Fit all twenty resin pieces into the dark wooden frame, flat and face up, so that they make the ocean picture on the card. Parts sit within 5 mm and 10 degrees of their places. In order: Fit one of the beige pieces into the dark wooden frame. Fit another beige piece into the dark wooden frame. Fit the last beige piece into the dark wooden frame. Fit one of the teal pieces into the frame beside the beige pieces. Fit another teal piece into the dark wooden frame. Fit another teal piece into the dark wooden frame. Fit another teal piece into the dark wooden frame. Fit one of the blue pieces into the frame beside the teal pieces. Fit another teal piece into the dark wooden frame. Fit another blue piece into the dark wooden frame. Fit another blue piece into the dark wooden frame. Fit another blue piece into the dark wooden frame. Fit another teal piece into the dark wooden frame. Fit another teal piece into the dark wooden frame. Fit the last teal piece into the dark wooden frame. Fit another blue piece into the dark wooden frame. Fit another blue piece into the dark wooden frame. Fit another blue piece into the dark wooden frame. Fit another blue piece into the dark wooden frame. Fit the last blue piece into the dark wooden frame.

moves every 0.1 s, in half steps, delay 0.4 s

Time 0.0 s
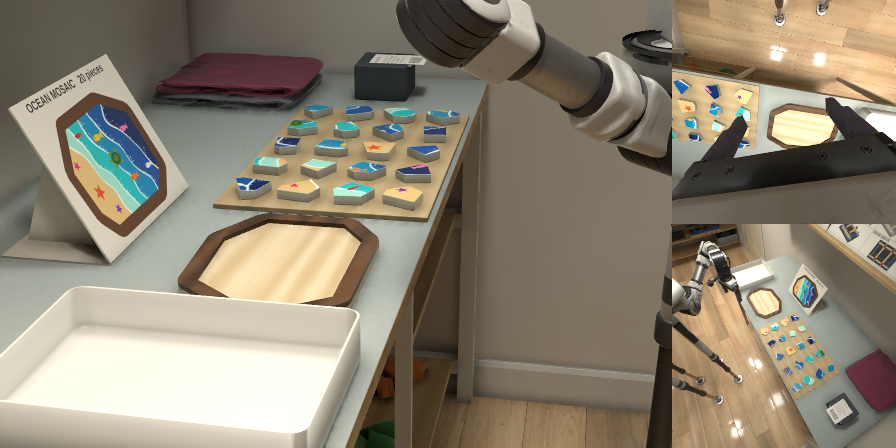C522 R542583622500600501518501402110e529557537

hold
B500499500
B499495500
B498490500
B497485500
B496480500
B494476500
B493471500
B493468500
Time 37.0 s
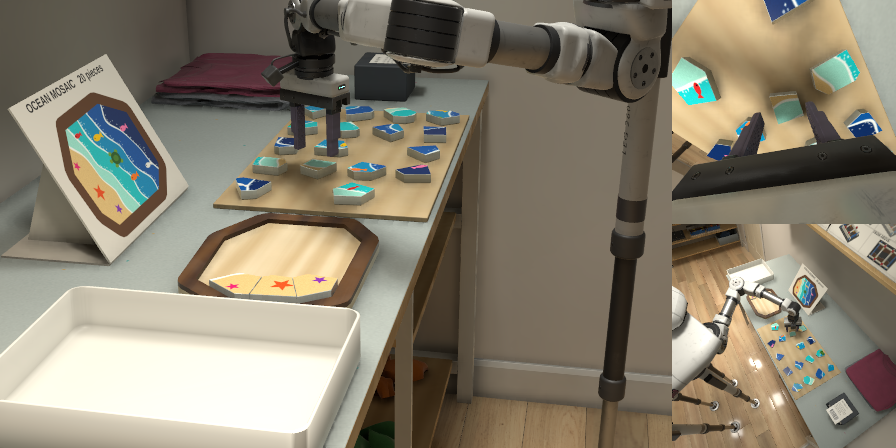C522 R490646697500600500421500562059e527577614

hold
hold
hold
R499506499
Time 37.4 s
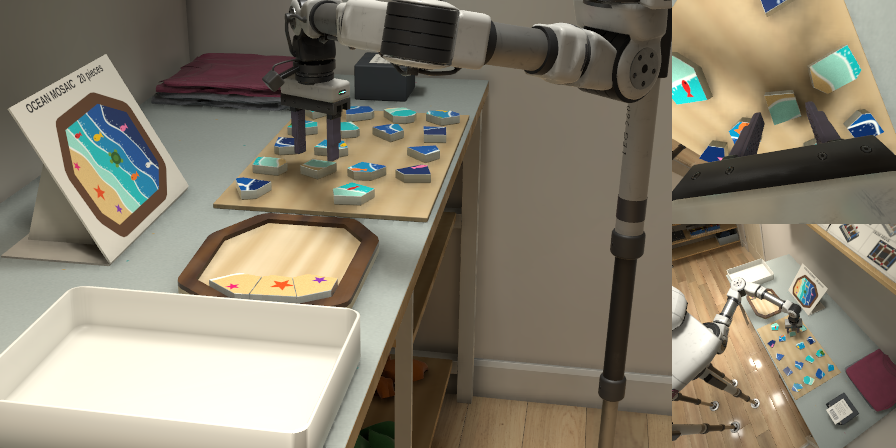C522 R490648698500600500421500562059e526579615

R499512499
R499518499
R500518500
R500516500
R500512500
hold
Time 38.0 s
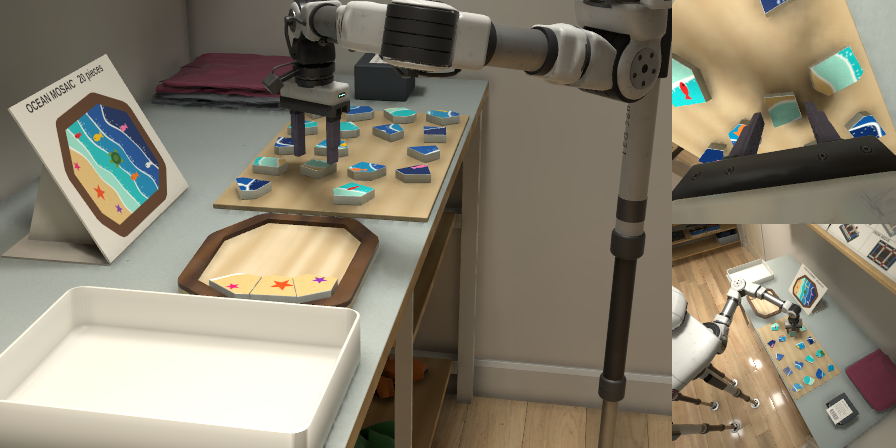C522 R490650698500600500421499562059e526579615

R500504500
R500502500500498500478
hold
hold
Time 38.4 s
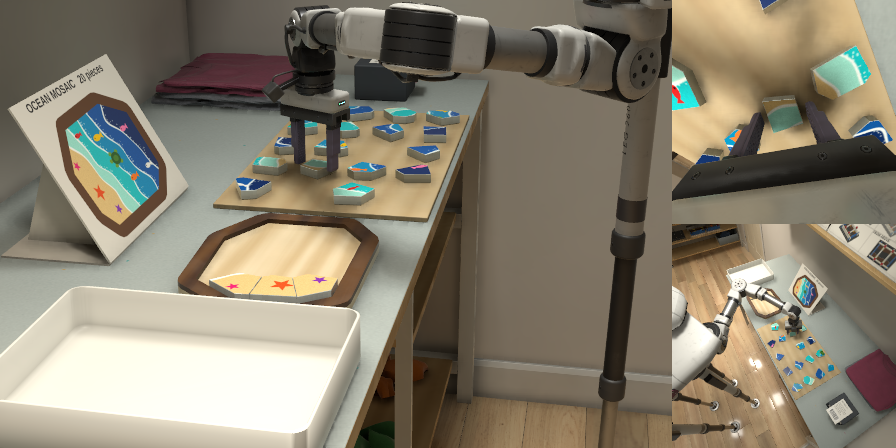C522 R490653698500600500421500562059e526581615

hold
hold
hold
R500500500500500500493
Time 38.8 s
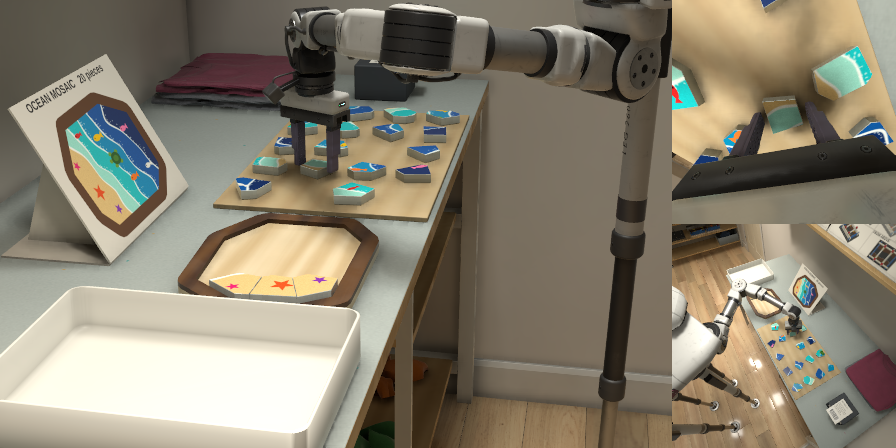C522 R490653698500600501421500561051e526581615

R500500500500500500504
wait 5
R500488500
R500476500
R500468500
R499466499
R499470490
R501476477500498500500
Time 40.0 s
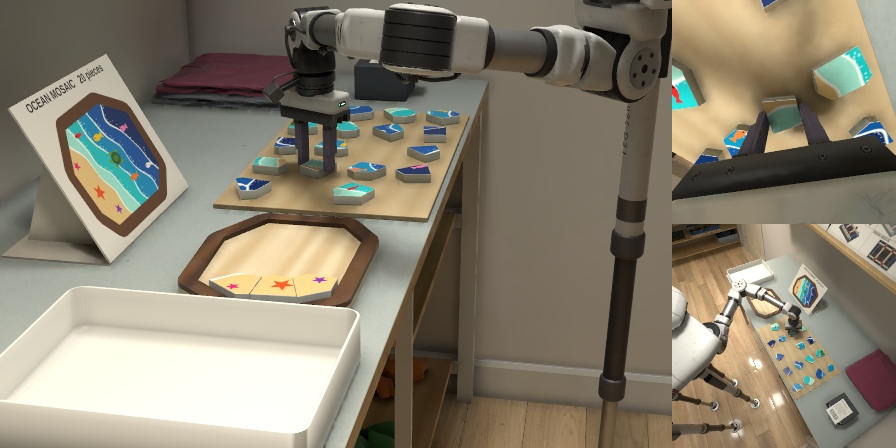C522 R490652698500600501421500561043e526580615

R504486448500494500500
R503492417500490500500e543500437
R505496388500488500500
R505500373499486499500
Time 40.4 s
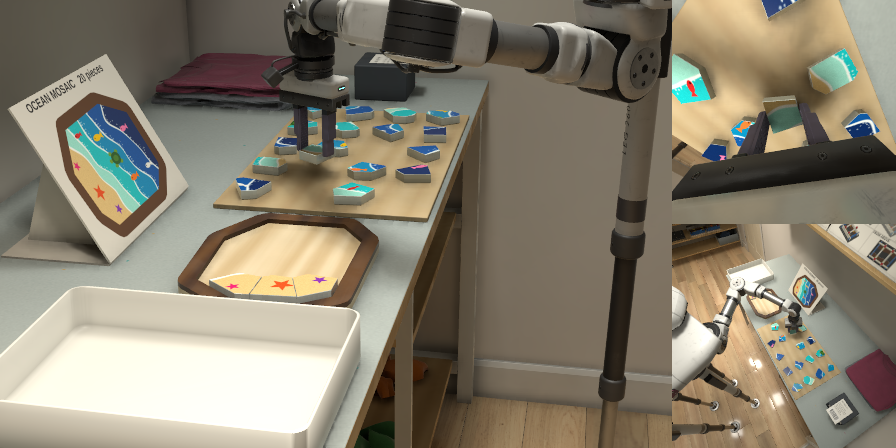C522 R490646697500600501421499561043e527577614

R506500366499484499500
R506500366499484499500
R506500366500486500500
R505500364500486500500
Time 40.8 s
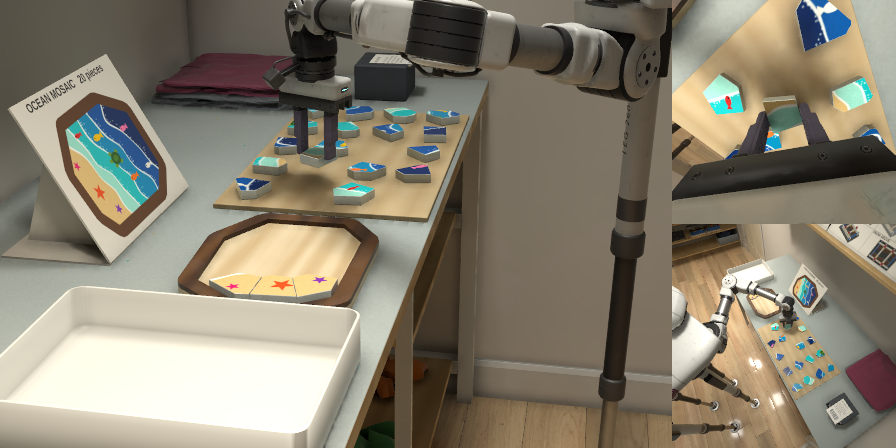C522 R490644682499600501417499556043e536576602

R505500364499484499500e581510449
R506500366499484499500
R506500366499486501500
R506500366499486501500
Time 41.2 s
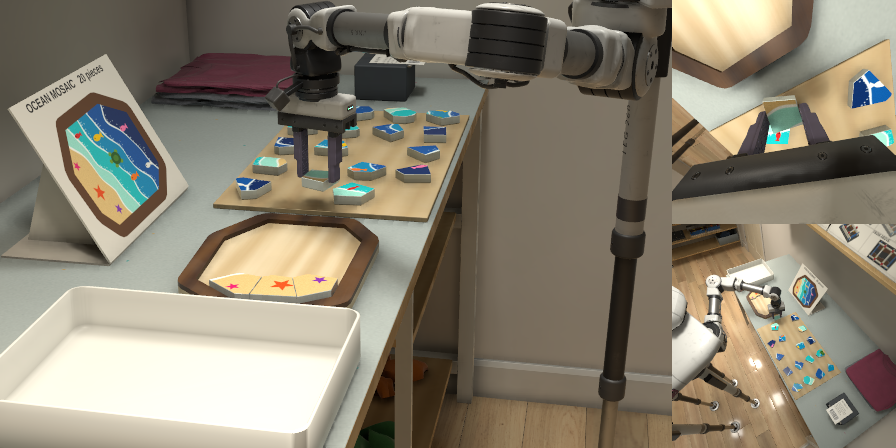C522 R491644658500600500412500548043e553576587

R506500366499484499500
R505502367499484499500
R504504381499486501500
R504506400499490501500
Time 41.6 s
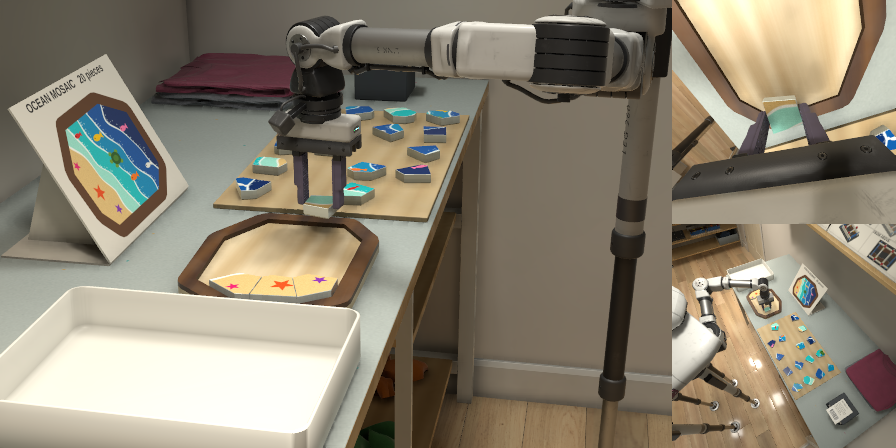C522 R492644626500600500407500537043e570578578

R503508431499492501500
R502510460
R501510486
hold
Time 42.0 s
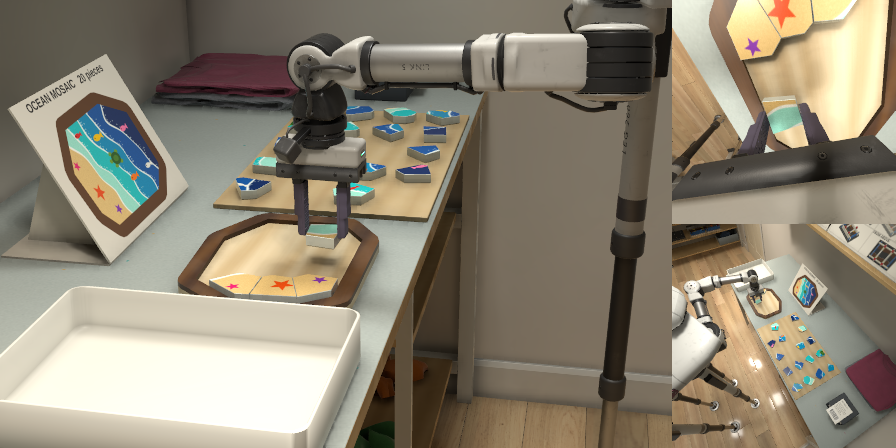C522 R493644599500600500404500527043e581580574

R499502501
hold
hold
hold
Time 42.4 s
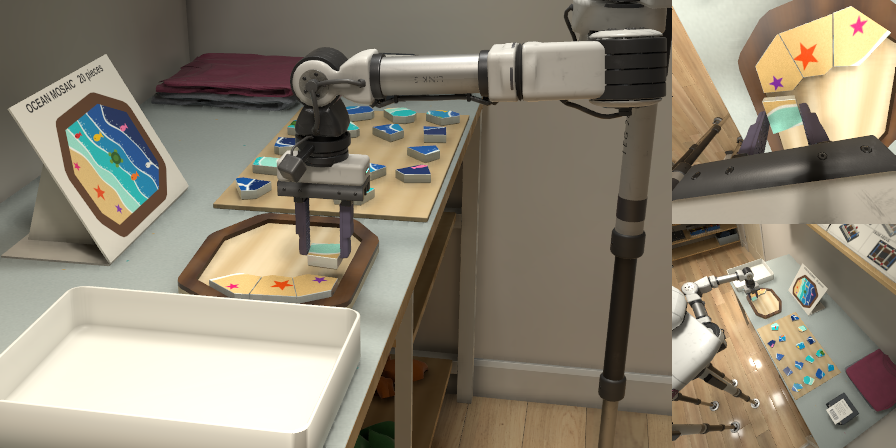C522 R494646589499600500403500523043e584581573

R500500500
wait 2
R500504500
R500508500500498500500
R500512500
R500512500
R501516499
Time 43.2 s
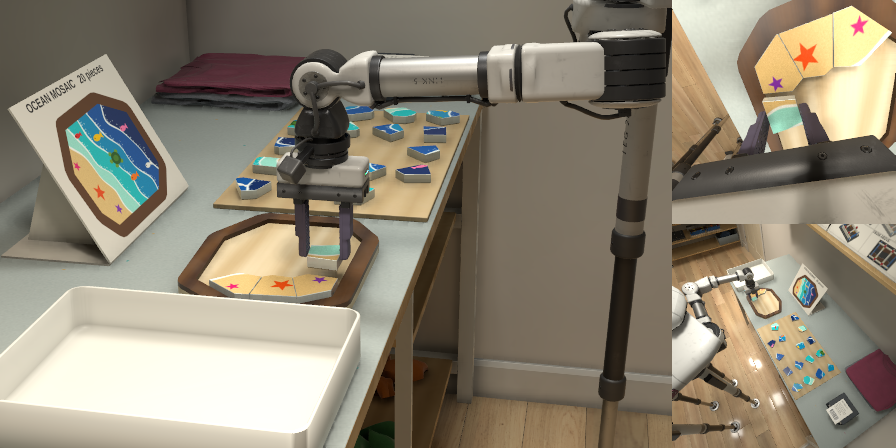C522 R493646589499600499403500523043e583581573

R501518499
R500516500
R500510500
R499506499
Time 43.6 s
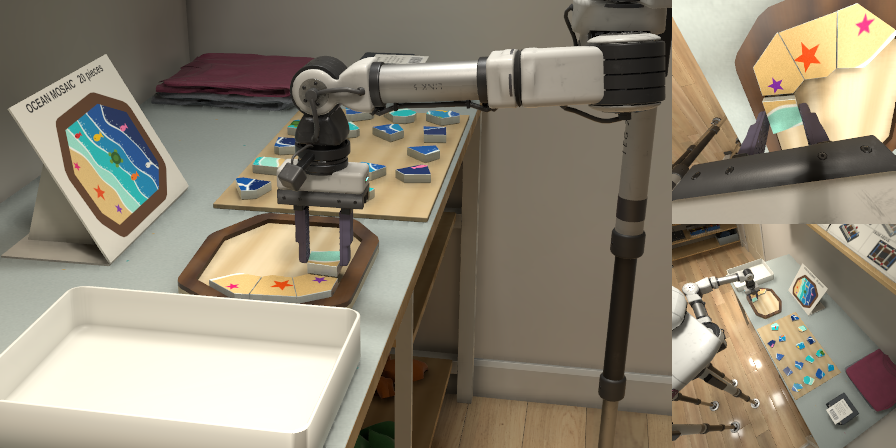C522 R493649589499600500403500522043e583582573

R500502497
hold
R499500499500500500510
R499500499500500500506
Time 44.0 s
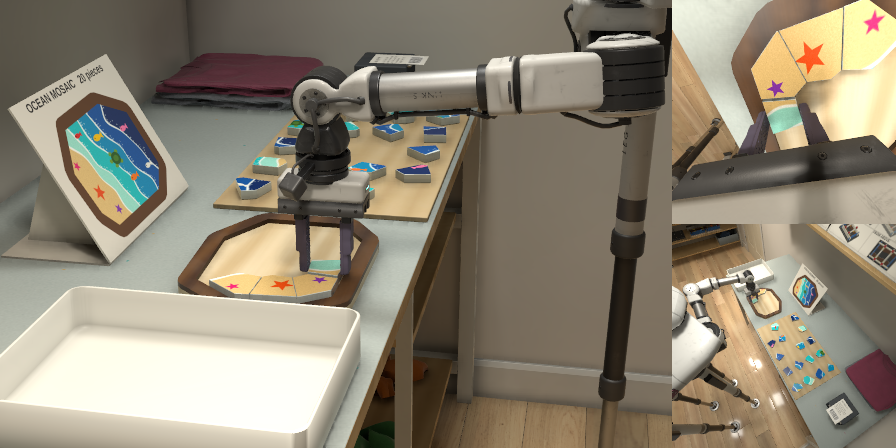C522 R493652589499600499403500522043e583584572

R500502500
hold
hold
hold
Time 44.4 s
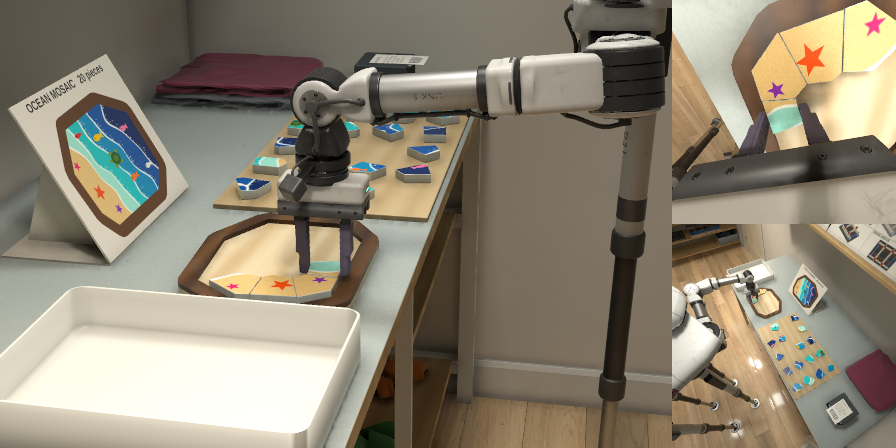C522 R493652588499600499403500522043e583584572

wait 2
R500488500
R500478500
R500470500
R501470501
R500474508e501492501
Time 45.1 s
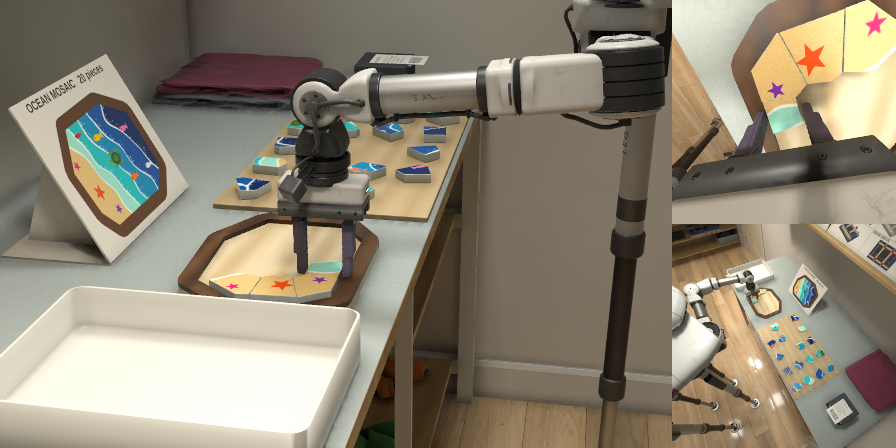C522 R493652588499600499403500522049e583584572

R496478520500500500522e491498502
R490488549500498500500e478496506
R483494577
R477498603500498500500
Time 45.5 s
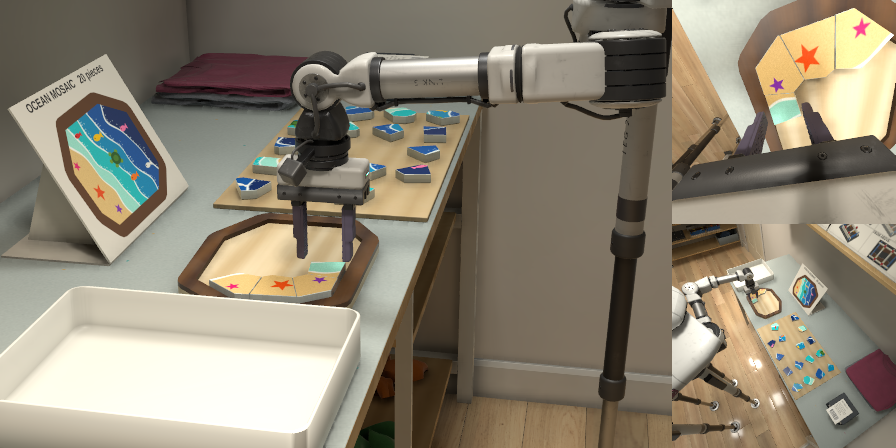C522 R493646589499600499403500522049e583581573

R475498616
R474500625500498500500
R474500625500498500500
R474500625501496499500
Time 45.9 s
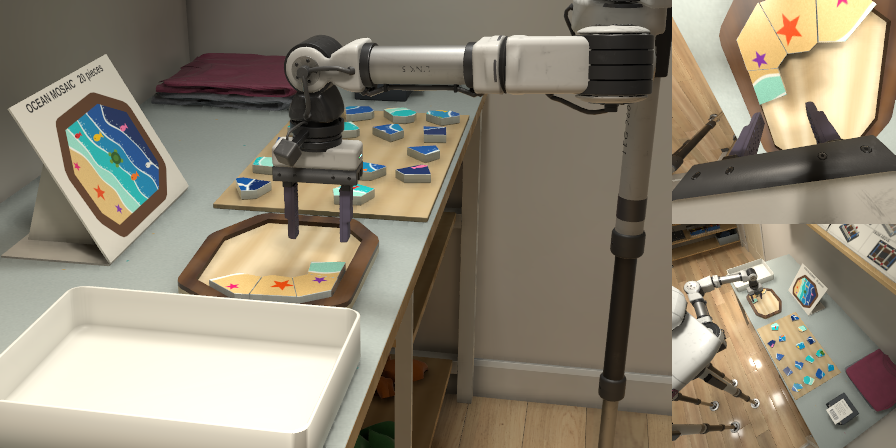C522 R491644600499600499402499521066e580580574

R474500625
R471500624500498500500
R471500624500498500500e419504553
R474500625501498501500
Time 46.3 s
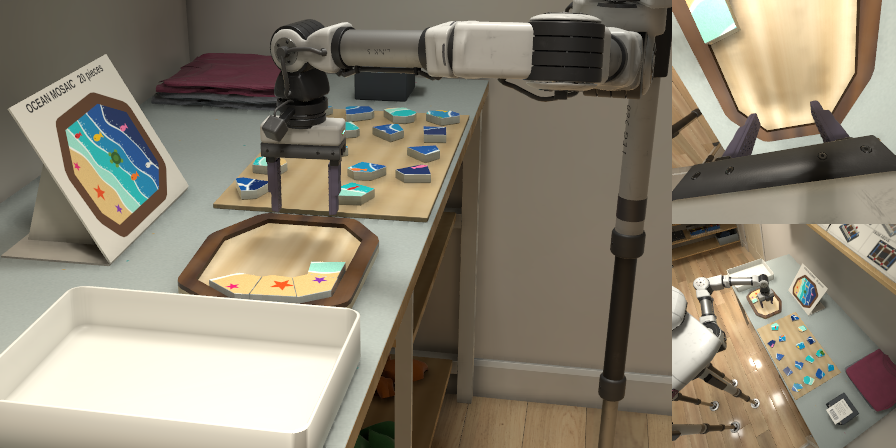C522 R486644626499600499402500520071e566577579

R474500625501498501500
R473498623501498501500
R474500625500498500500
R473500623500496500500
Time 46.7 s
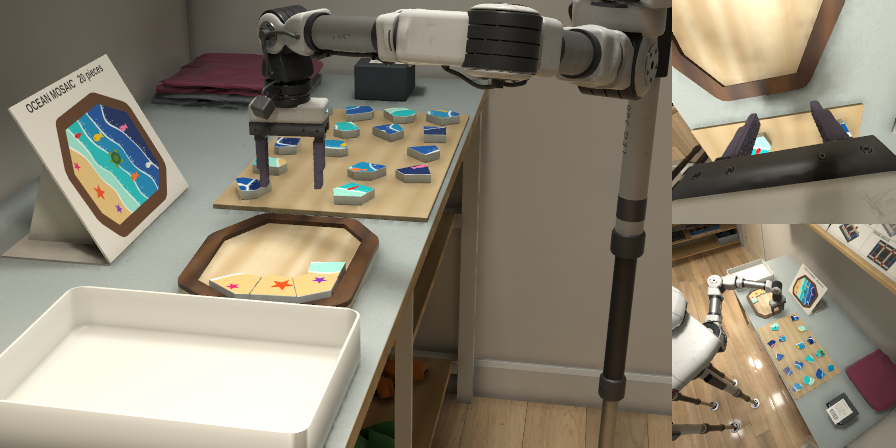C522 R481644652500600499402500518071e550576589

R473502623
R478508611501498501500
R482514594
R486516563
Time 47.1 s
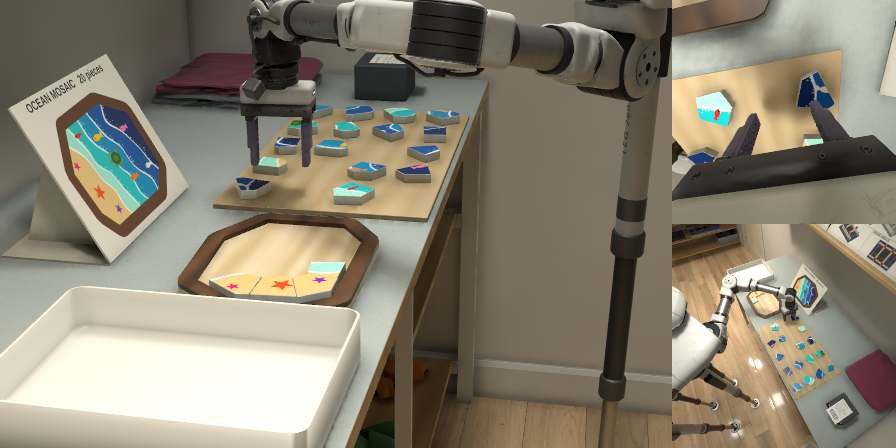C522 R475644678500600499401500516071e534577605

R491518535
R496516514
R498510504
R500504500
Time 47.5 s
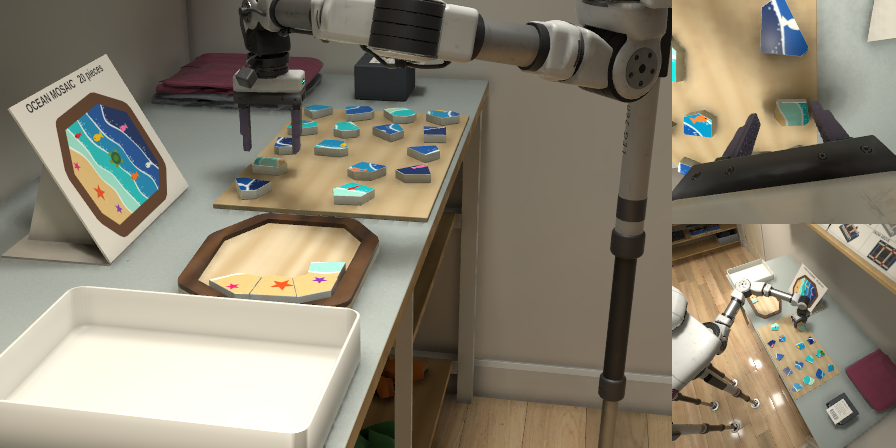C522 R471646700500600500401500515071e522578622

R501502499501498499500
hold
R500500500500500500500
hold
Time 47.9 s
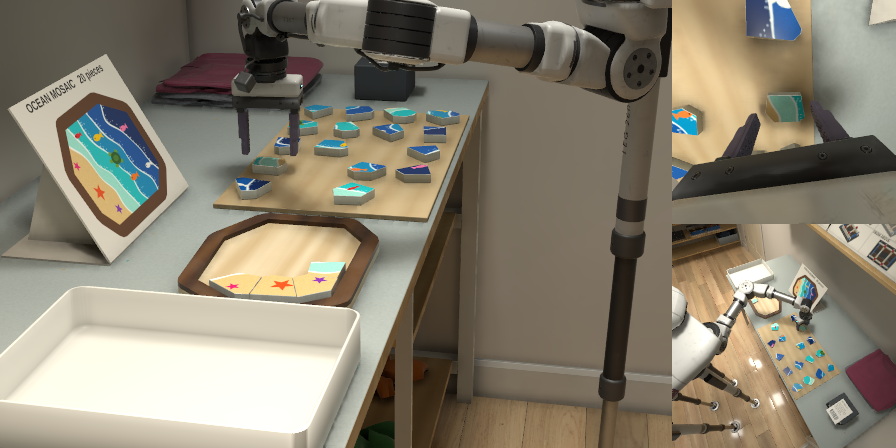C522 R470648702499600500401500515071e520580626

hold
R500504500
R499510499500498500500
R500516500
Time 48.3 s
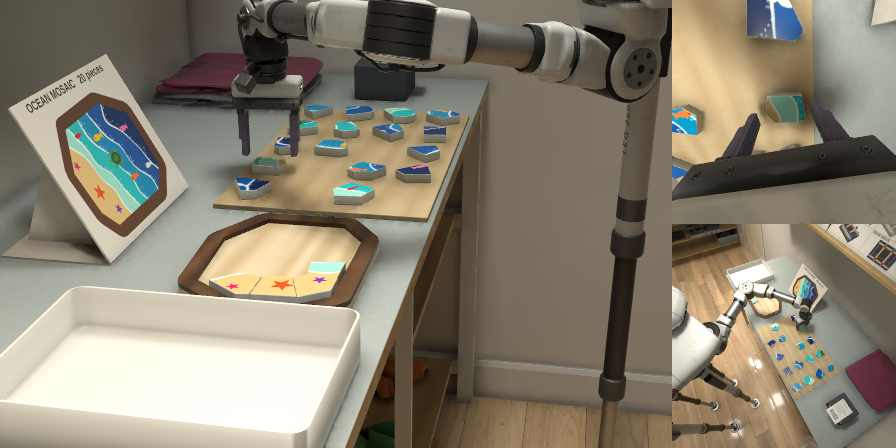C522 R471649702500600500401500514071e520580626

R500516500
R500514500
R500510500
R500506500
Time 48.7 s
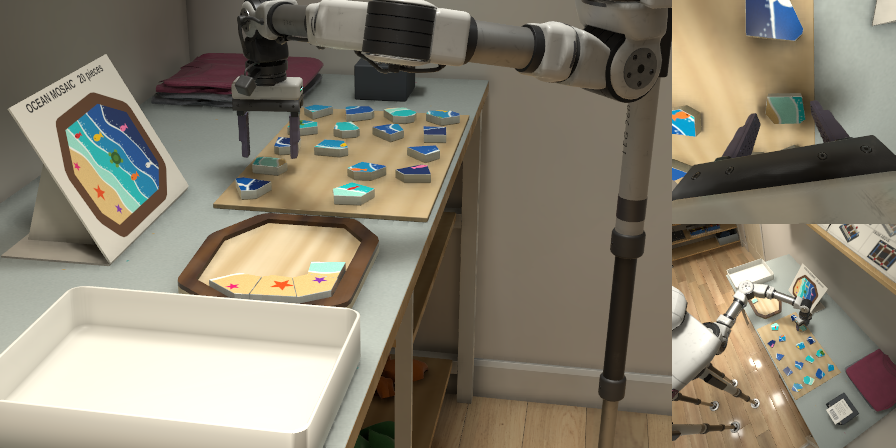C522 R470650702500600500401500513071e520580626

R500504500
hold
R500500500500500500479
R500500500
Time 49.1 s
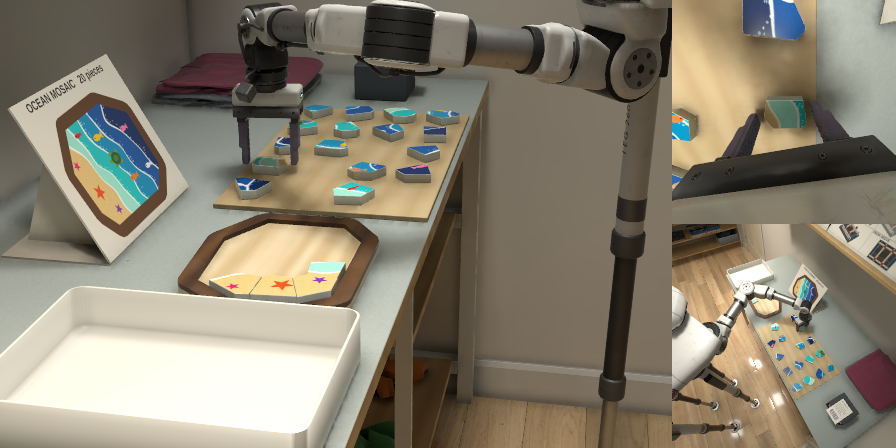C522 R470652702500600500401500513071e520582626

hold
hold
hold
hold
hold
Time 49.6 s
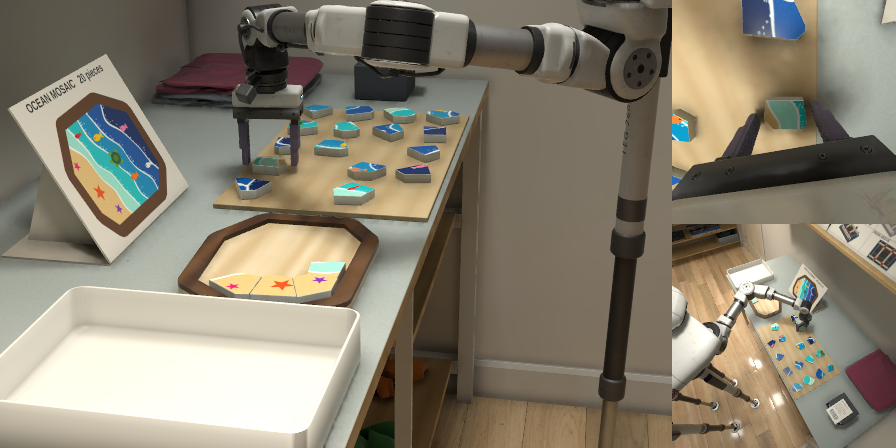C522 R471653702500600500401500513071e520582626

R500500500500500500493
R500500500500500500504
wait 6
R500488500
R500476500
R500466500
R500466497
R501470489500504500500
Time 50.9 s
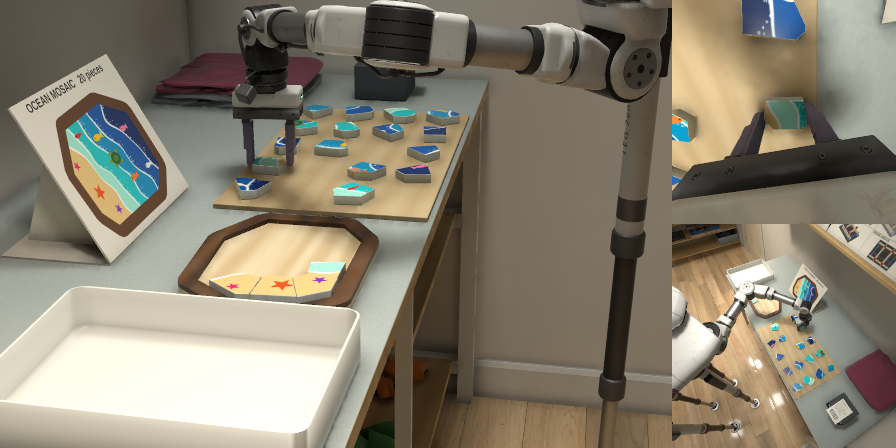C522 R471653702500600500401500513056e520582626

R503476476500508500500
R506486447500518500500e521500454
R509492414500530500500e532506431
R512498385500540500500
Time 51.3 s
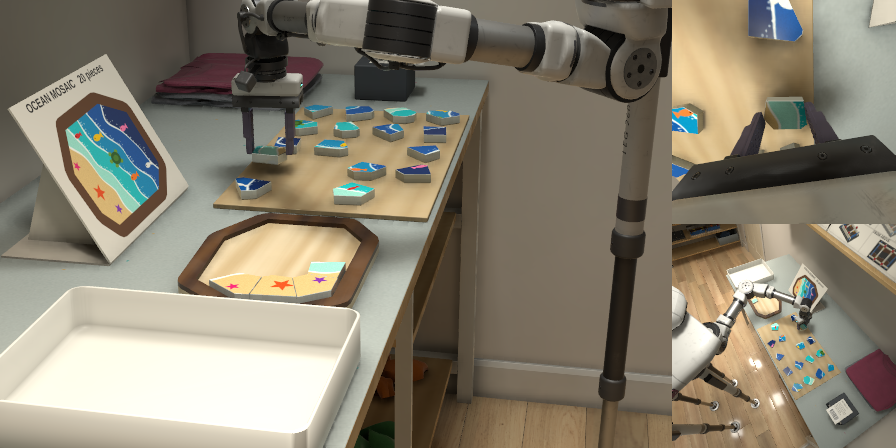C522 R471647702500600500401500513056e521579626

R515500369499546499500
R515500363499548499500
R517500362499548499500
R515500361500548500500
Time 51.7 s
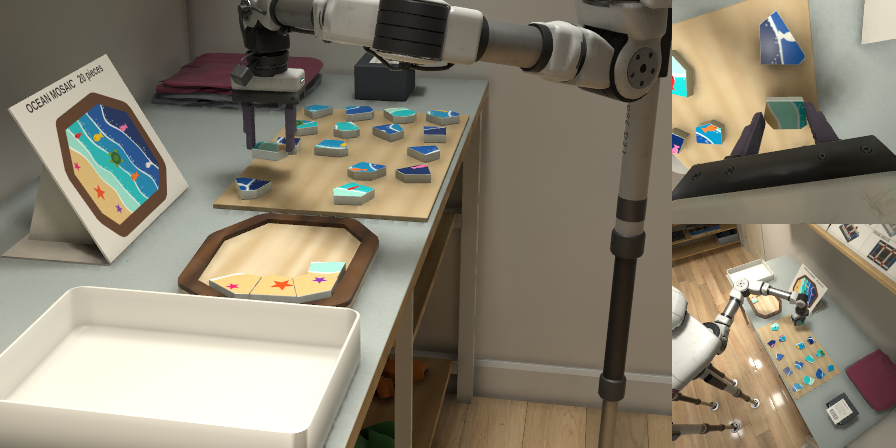C522 R471643692499600500403499526056e525578617

R515500361500548500500
R515500361500548500500
R515500363499548499500
R515500363499548499500
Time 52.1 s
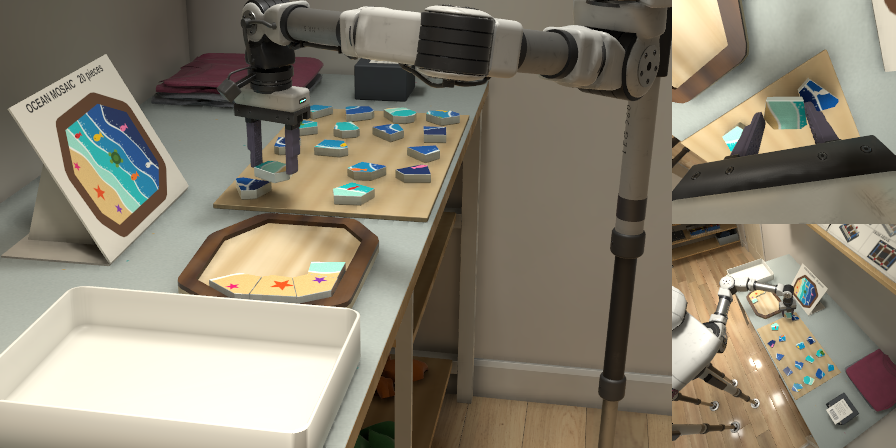C522 R474643664500600500417500556056e538579599

R515500363500548500500
R515500361500548500500
R515502363500548500500
R513504376500544500500
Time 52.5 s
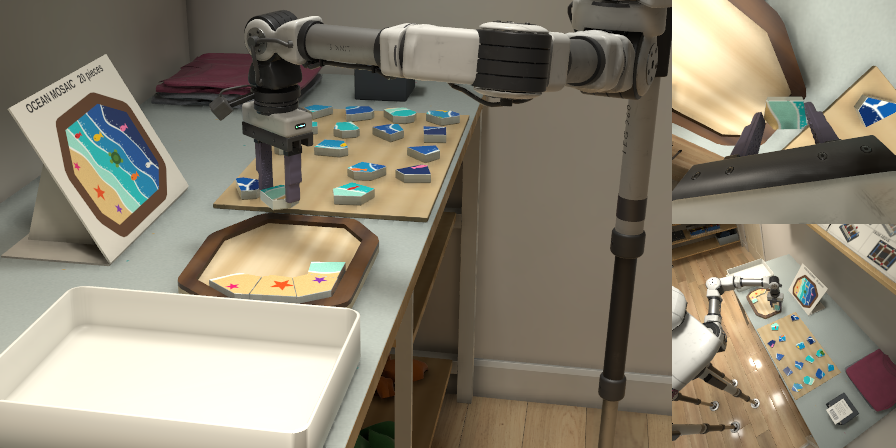C522 R477643639499600500438499578056e554582585

R512506396499538501500
R508508431497526500500
R504510462499514499500
R501508486
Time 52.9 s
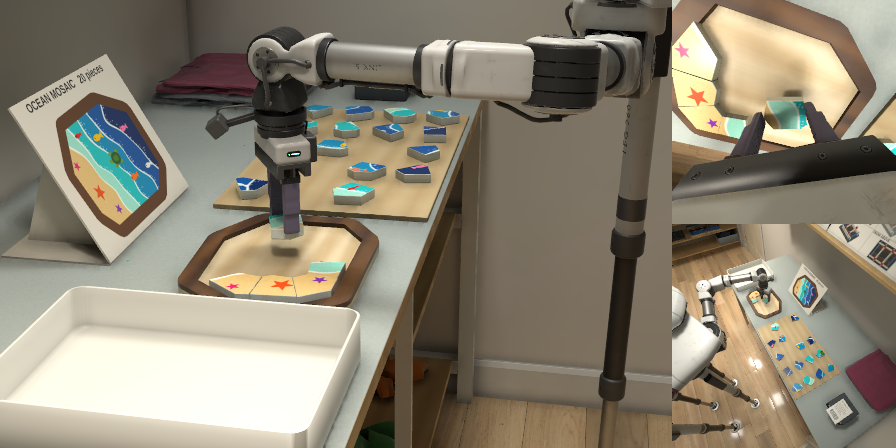C522 R480644606500600500472500596056e567584577

R500506494500502500500
hold
hold
hold
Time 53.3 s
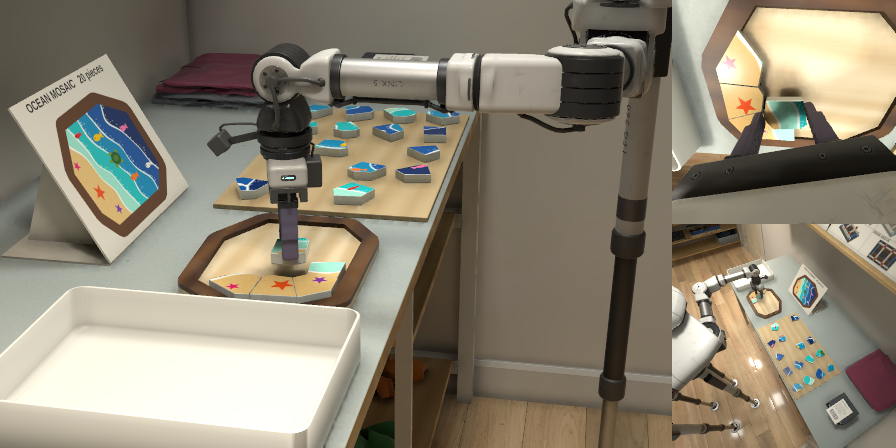C522 R482645591500600500491500600056e572586575

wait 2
R499502501500498500500
R500506503501498501500
R500506503501498501500
R500504500
R499508501
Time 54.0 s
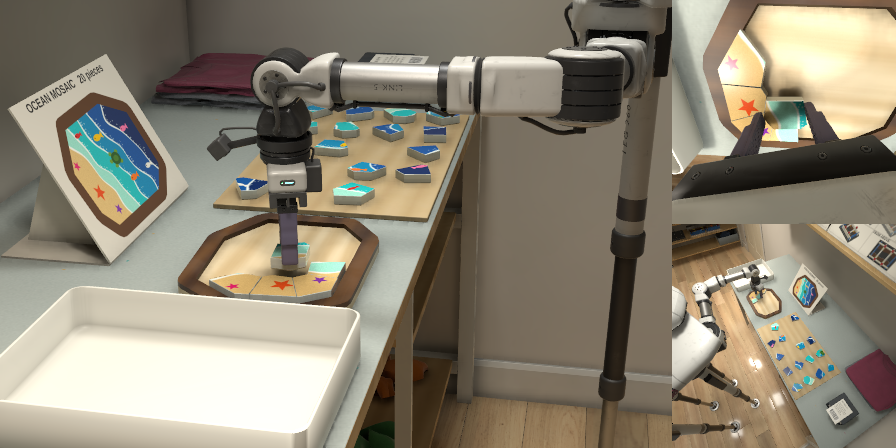C522 R482646590500600500492500600056e572587575

R499512501
R500514500
R500512500e499514499
R501508499
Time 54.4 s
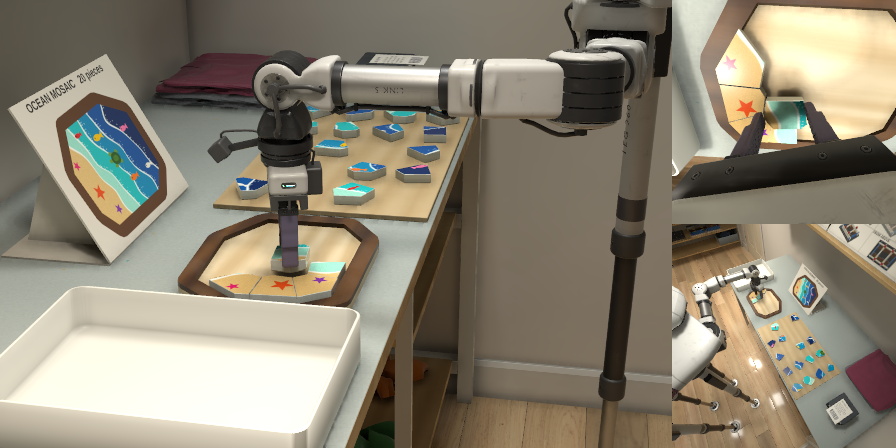C522 R482647590499600500491500600056e572587575

R502504496
R503502495
R502502496
hold
